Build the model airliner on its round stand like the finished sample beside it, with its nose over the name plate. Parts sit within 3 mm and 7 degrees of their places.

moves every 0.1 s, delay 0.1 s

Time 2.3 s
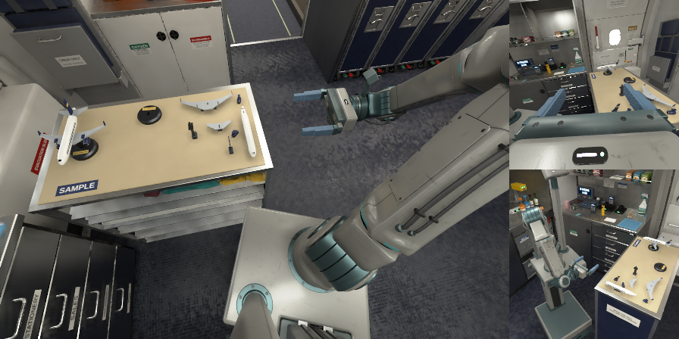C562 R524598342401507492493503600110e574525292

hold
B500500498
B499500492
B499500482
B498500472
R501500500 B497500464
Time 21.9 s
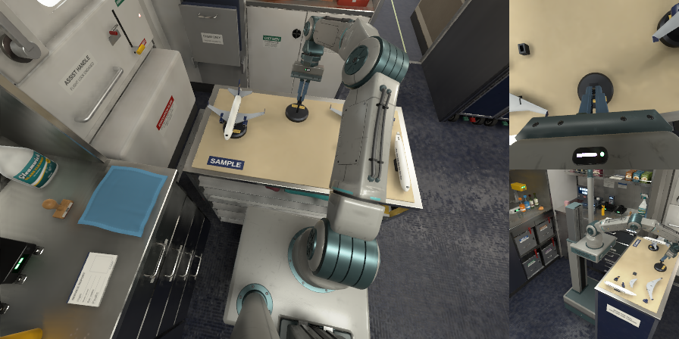C562 R542647405489592462403499526005e559568344

R500503500
hold
R500500500
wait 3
R500500499500500501525
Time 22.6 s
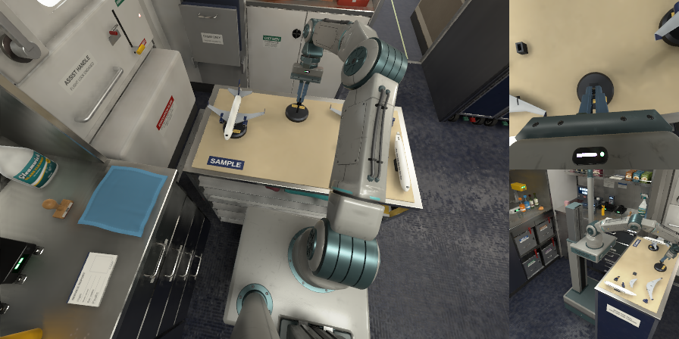C562 R541648405489592462403500526005e559569344

hold
hold
hold
hold
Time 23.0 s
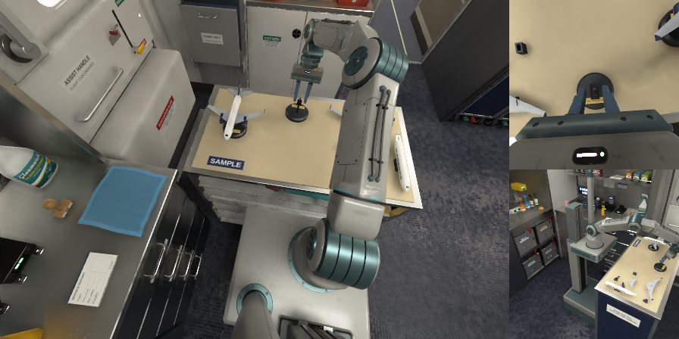C562 R541648405489592462403499526030e559569344

hold
R500497501
R501493501
R503487501500498500500
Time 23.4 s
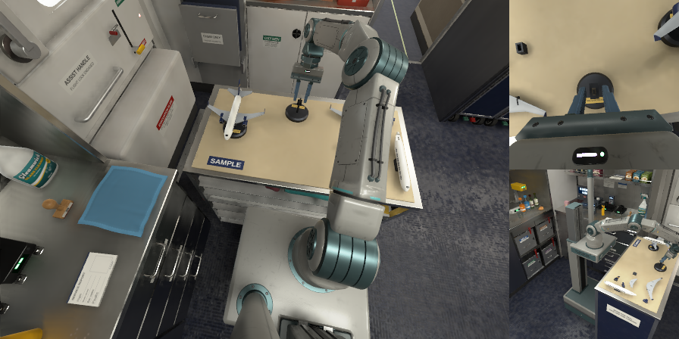C562 R541648405489592462403499526030e559569344

R506482500500496500540
R513481498499490500540e504496497
R523482496499483500535e506497497
R534487493498476500500e507496496
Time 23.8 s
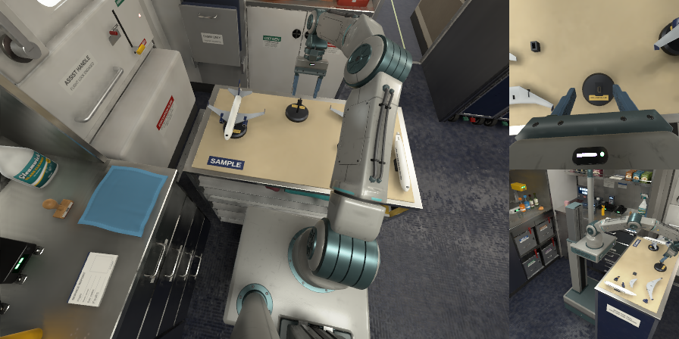C562 R546641405493592460401499515080e560567343

R539493491498470500500e508493494
R543500490498467499500e511491493
R545506490498466499500
R546509490498466499500
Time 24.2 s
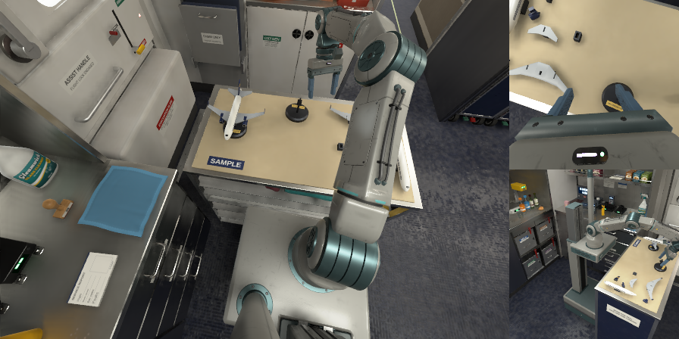C562 R563639401512591459404500472080e563564341

R545512491498466499500
R545514492498465498500
R545515492498465498500
R544517492499466498500
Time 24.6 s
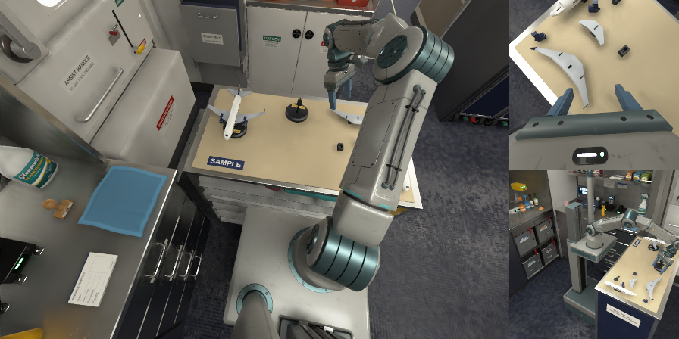C562 R582644398533589468430500428080e569559336

R543518493499467498500e520489483
R537518494499470498500e520493485
R531516496500475499500
R521512497500483499500
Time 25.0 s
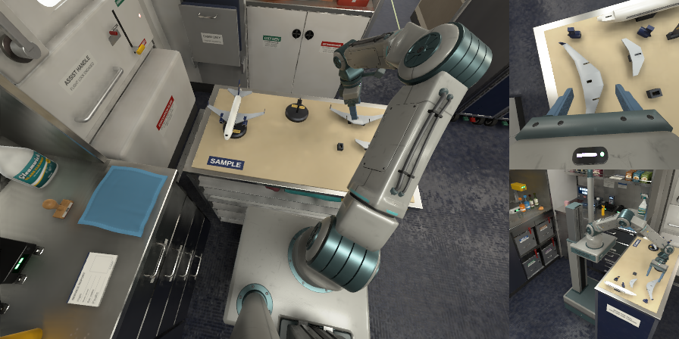C562 R599652395546587486470501405080e577555329

R512508498500491499500
R505504500500496500500
R502501500500498500500
hold
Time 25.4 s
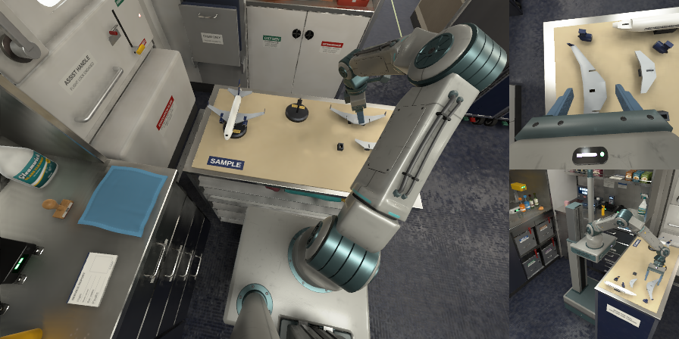C562 R604655395549587492482501402080e581554327

R500500500
R500500500
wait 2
R500503500
R501507500
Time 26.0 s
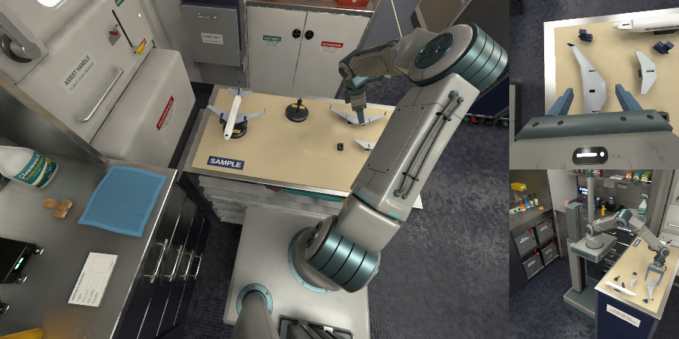C562 R604655394549587492483501401080e581554327

R501513500
R501516500
R502517499
R502514499
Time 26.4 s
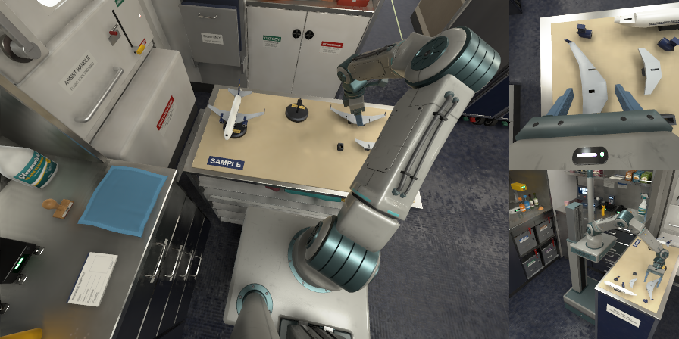C562 R604660394549587492483501402080e581556329

R501510499
R501506500
hold
hold
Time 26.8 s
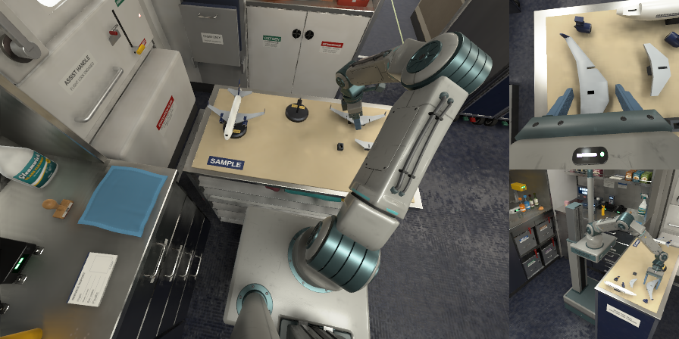C562 R605664394549587492483501402080e582559330

R500500500500500500460
R500500500500500500460
R500500500500500500460
R500500500500500500490
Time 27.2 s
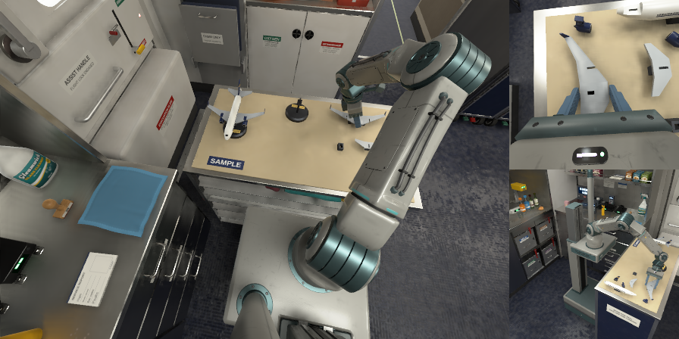C562 R605665394549587492483501402051e582559330

R500500500500500500490
R500500500500500500490
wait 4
R500497500
R500493500501501500500
R499488500500502500500
R497483500500505500500
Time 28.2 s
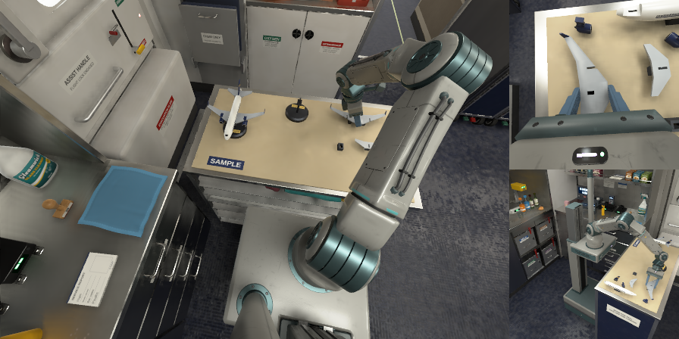C562 R605663394549587492482501402051e581558330

R493481501500512500500
R489481502500520500500
R484484503500528500500
R481486503500534500500e492517516
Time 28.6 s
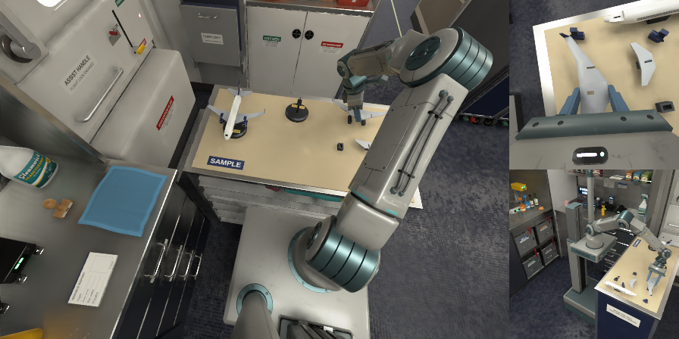C562 R602656395546587484466501406051e579557330

R479488504499537500500
R478490504499537500500
R477491505500537500500
R477490505500537500500
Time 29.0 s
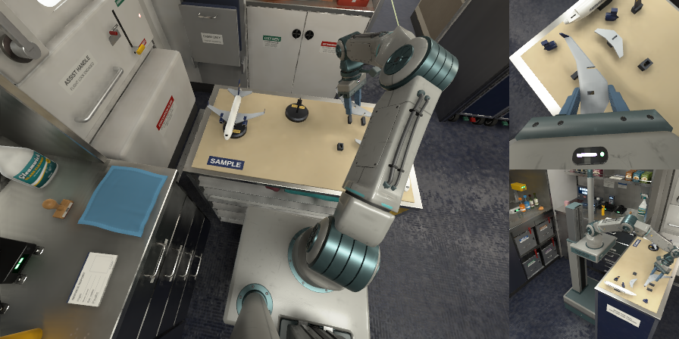C562 R594651396532587463423500436051e575565337

R477491506500537500500
R476492507500537500500
R476492507500538500500
R477492507500538500500
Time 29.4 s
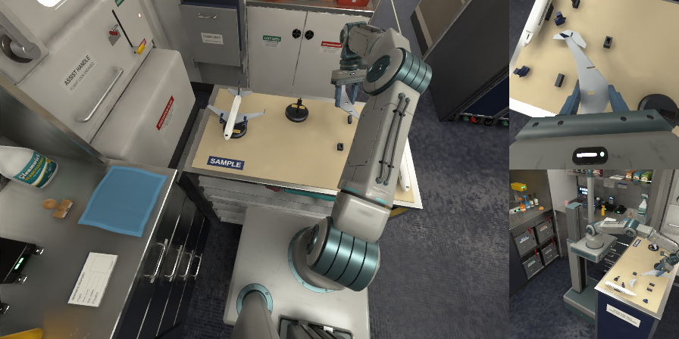C562 R584647399507587452401500485051e572573342

R477493508500537500500
R477493509500537500500e509502497
R477493509500538501500
R477493510500538501500
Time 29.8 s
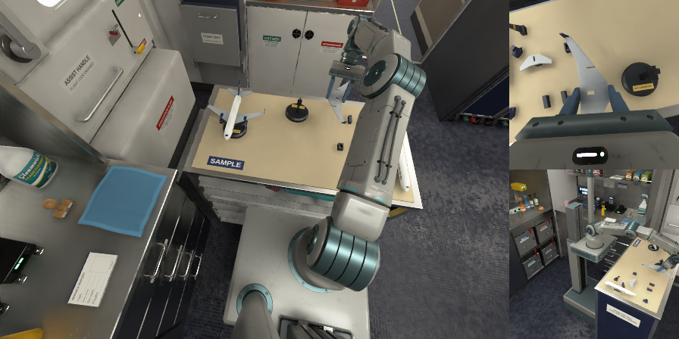C562 R574643402480587455408500539051e574576343

R477494511500537500500
R478494512500537500500
R479495512500538500500
R480495512500538500500
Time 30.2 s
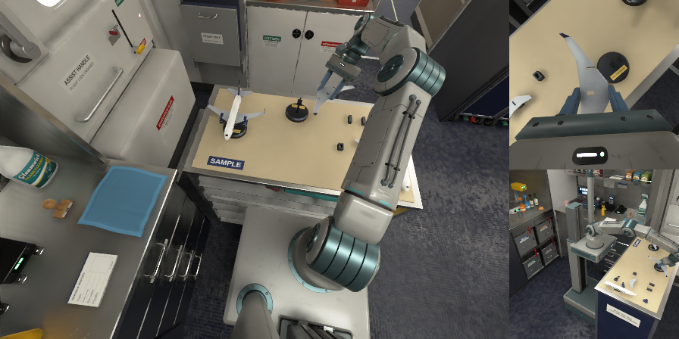C562 R564641407459587472442499582051e577570338

R480498512500538500500
R480501512501537500500
R483505511501533500500
R487507509500528500500
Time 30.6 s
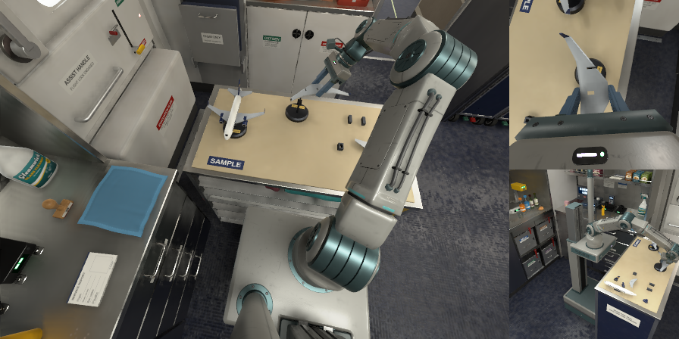C562 R555640412450586498494499600051e577558332

R492507506500519500500
R495505503500510500500
R498503502500504500500
R499502501500502500500
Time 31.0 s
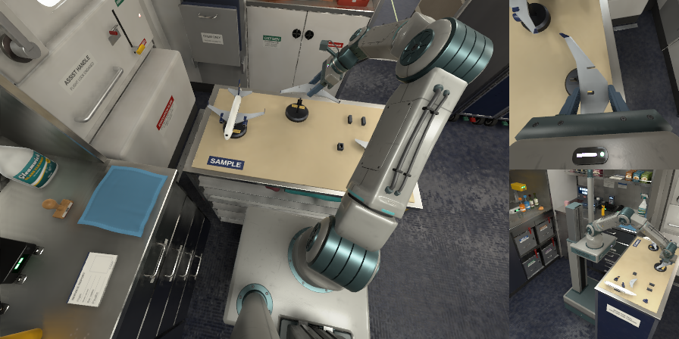C562 R551642415451586513524499597051e575553329

hold
hold
hold
hold
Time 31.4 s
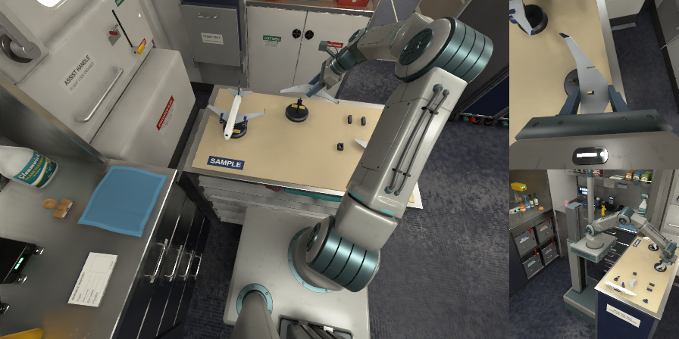C562 R551643415451586514526499597051e575553329

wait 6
R497500497
R493500494
R488500490
R484501487500500499500e498490493
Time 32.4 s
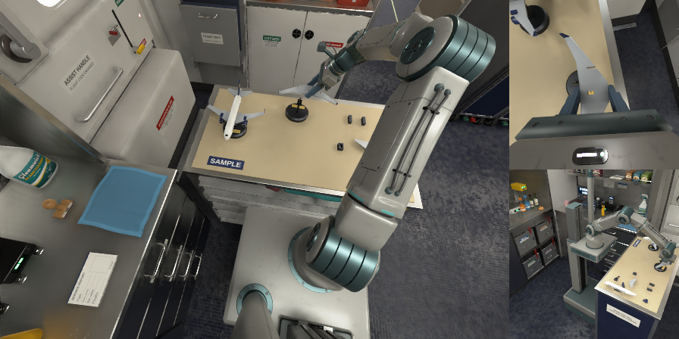C562 R549643414451586514526499597051e574552328

R483502486e497490493
R484503487
R489505491
R494507495
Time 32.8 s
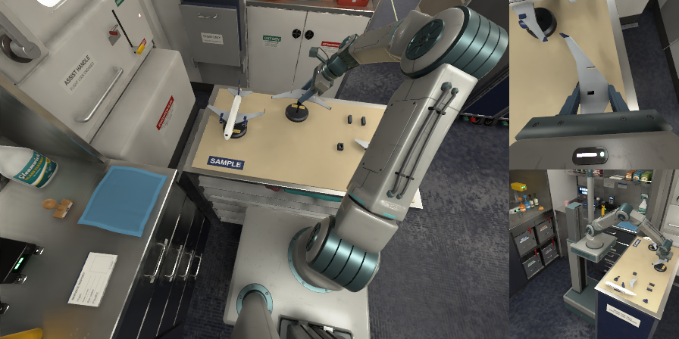C562 R542644408452587514526499597051e573547326

R499508498
R500509499
R500509500
R500509500
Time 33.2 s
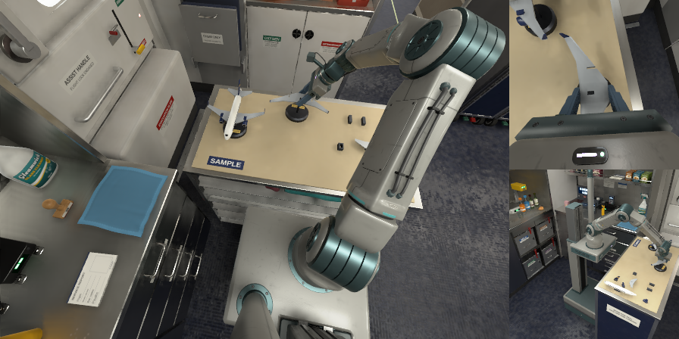C562 R541648407452587514526499597051e573548326

R500507500
R500504500
hold
hold
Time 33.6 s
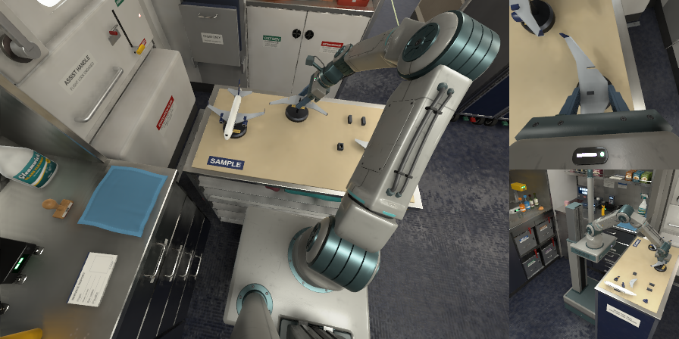C562 R541651407452587514526499597051e573550327

hold
hold
hold
R500500500500500500519
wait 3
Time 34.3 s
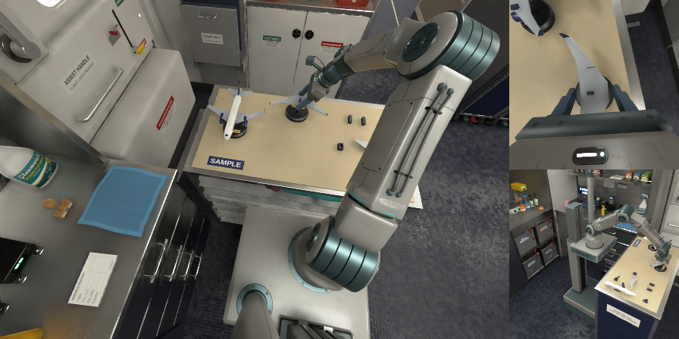C562 R541651407452587514526499597070e573550327

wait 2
R501497500
R501492500
R502486499
R504481498500501500500
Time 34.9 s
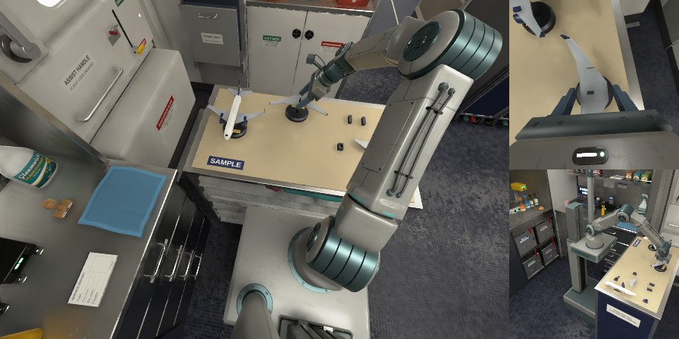C562 R541648407452587514526499597070e573549327

R510479494500504500500
R518479489500507500475
R528484482500512501500
R536489477500517501500
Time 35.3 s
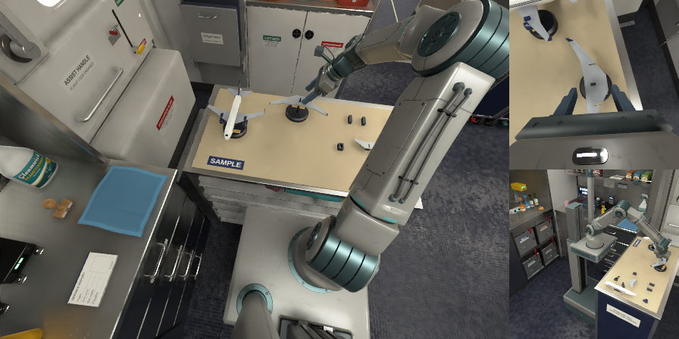C562 R547640404453586518533499594049e573543321

R542495474500520500500
R545498472500521500500
R545501471500522501500
R546502471500522501500e511487470
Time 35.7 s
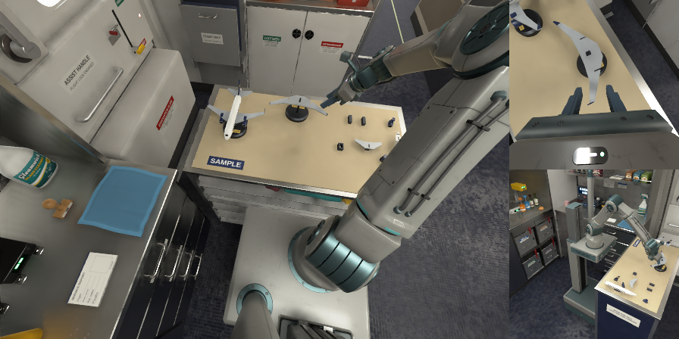C562 R565638393459586531560499580045e576534308

R546504471500522500500e511490472
R546505471500522500500
R546507471500521500500
R546507471501521500500
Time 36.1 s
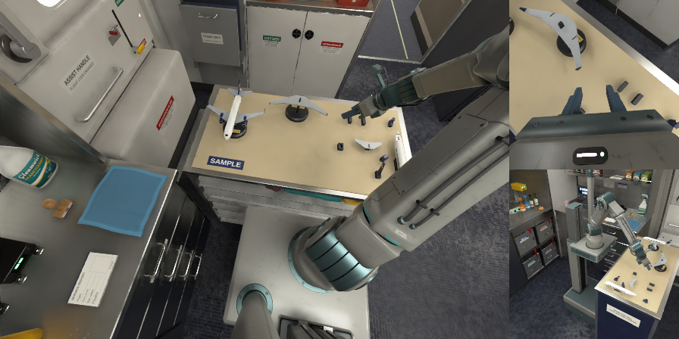C562 R585640381471586543582500557045e581530297

R546508471501521500500
R546509470500522500500
R546509471500522500500
R546510471500521500500
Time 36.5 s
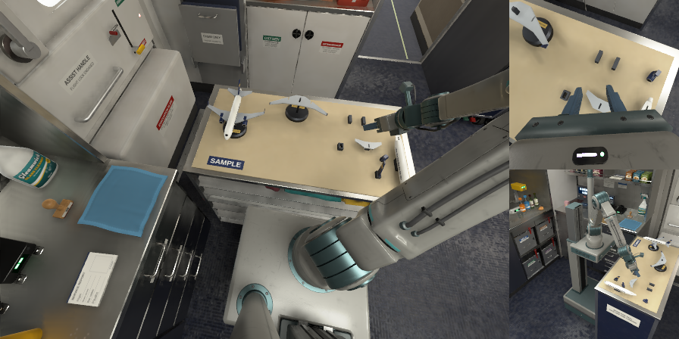C562 R605643368486585550596500528045e585528288

R546511470500521500500
R545512470501521500500
R541512473501519500500
R535511477500516500500e517507485
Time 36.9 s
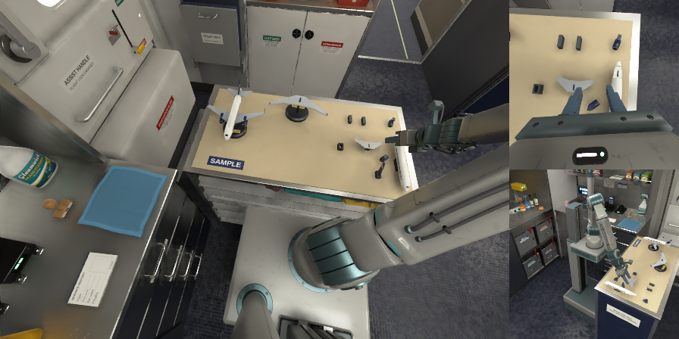C562 R624648356501585553600500498045e591530281

R524508485500511500500
R514505491500507500500
R507503495
hold
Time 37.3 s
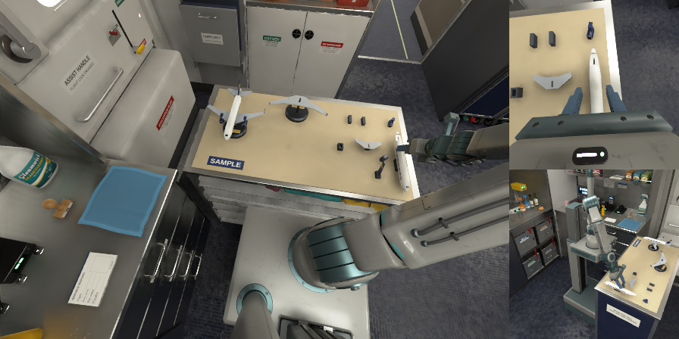C562 R634652350509585553598500483045e596532276

hold
hold
R500500500
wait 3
R500503501500501500500
R500507502
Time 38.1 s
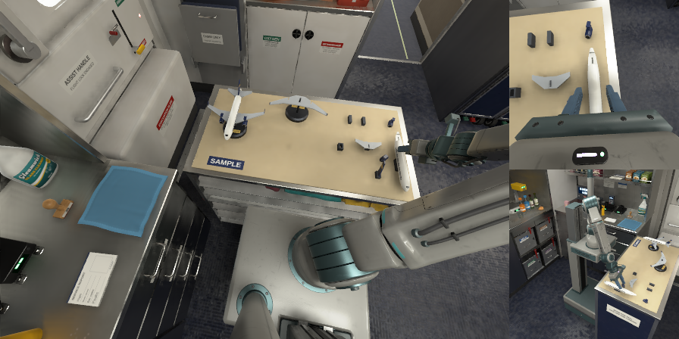C562 R634652349509585553599500483045e597533276

R500512502
R501516502
R501517502
R500515502
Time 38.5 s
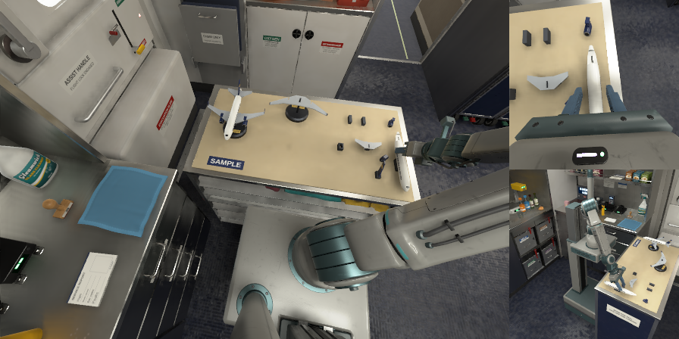C562 R634657350510585552598500482045e602536275

R500510502
R500506501
hold
hold
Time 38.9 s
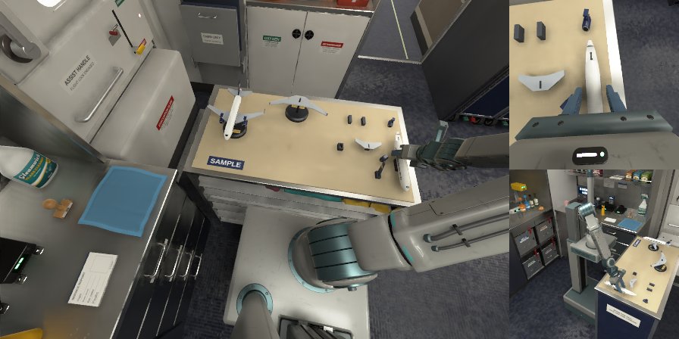C562 R634661351510585552598500482045e607541274

hold
R500500500500500500460
R500500500500500500460
R500500500500500500461
